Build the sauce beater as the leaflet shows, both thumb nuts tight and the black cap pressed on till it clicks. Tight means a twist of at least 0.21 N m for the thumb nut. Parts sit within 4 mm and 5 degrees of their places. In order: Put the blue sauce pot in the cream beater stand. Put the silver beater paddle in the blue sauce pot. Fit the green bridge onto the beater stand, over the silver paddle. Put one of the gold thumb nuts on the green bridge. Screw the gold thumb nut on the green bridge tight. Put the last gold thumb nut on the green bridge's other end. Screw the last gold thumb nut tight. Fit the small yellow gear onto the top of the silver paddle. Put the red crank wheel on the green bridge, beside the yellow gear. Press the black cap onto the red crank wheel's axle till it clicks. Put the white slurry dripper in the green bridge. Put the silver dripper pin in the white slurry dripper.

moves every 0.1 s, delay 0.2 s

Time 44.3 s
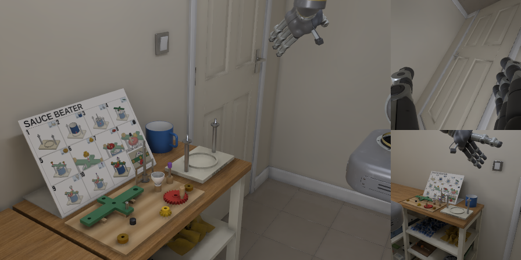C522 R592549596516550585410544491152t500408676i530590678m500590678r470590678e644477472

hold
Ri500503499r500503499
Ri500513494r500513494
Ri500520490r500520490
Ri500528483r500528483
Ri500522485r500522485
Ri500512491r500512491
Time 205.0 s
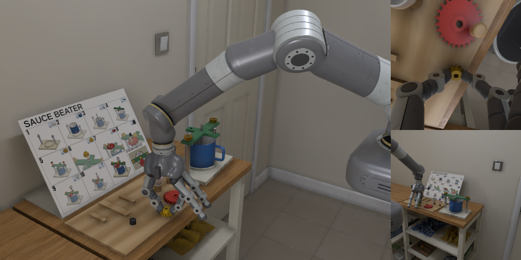C522 R484656490504600499597496477016t500480676i530611667m500519678r470611667e555532453

R500485501t500511496i500493504m500483493r500492504
R501485502t500511496i500492504m500482493r500493504
R501490502r500493503
Ri500494503r500495502
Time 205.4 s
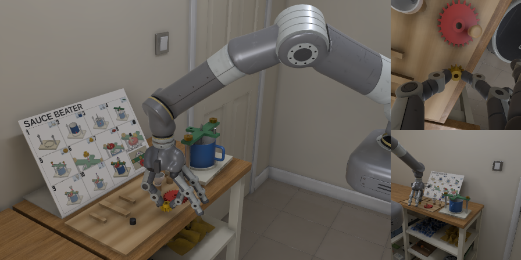C522 R484652490504600499597496477016t500480676i530604672m500519678r470603672e556529453

hold
hold
R502489504
R504477510i500499500r500499501
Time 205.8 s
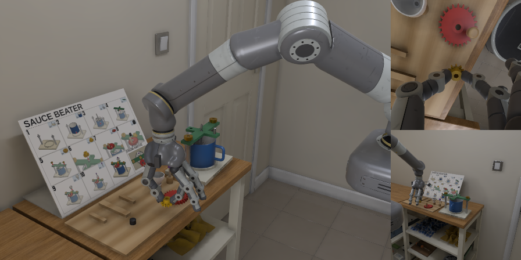C522 R484649490504600499597496477016t500480676i530596676m500519678r470596675e557528453

R506469517
R509466525500499500500
R511466533
R514469540500499500500
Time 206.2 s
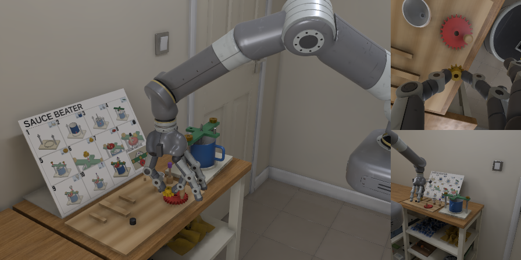C522 R486639496504600499597496477016t500480676i530595676m500519678r470595676e560520456

R515472543500498499500
R515475545
R516479546500499500500
R517481547500499500500
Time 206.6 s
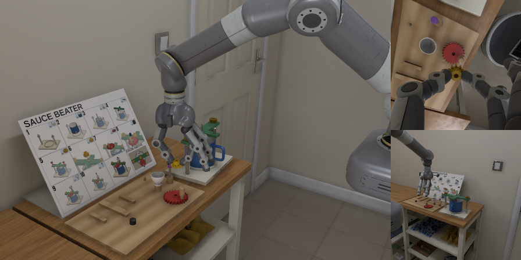C522 R492625514504600499598496480016t500480676i530595676m500519678r470595676e563513466

R516482548500499500500
R516484548500499500500
R517485548
R517485548500499500500
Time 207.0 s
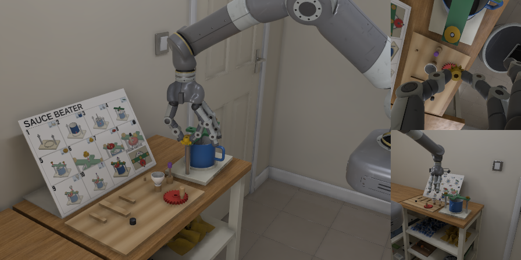C522 R498617535504600499598496481016t500480676i530595676m500519678r470595676e565510477

R516488548
R515492546501499500500
R513499540
R511505531500499500500
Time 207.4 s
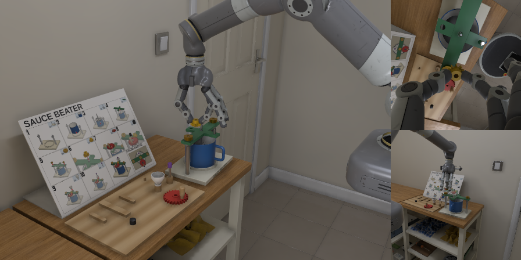C522 R504611555504600499598496482016t500480676i530595676m500519678r470595676e565510487

R507511518
R503512507
R500509501
R500504499
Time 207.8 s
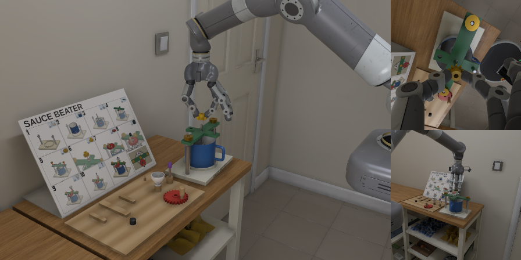C522 R509614569504600499599496484016t500480676i530595676m500519678r470595676e564514496

R500501500
hold
R500500500m500481492
hold
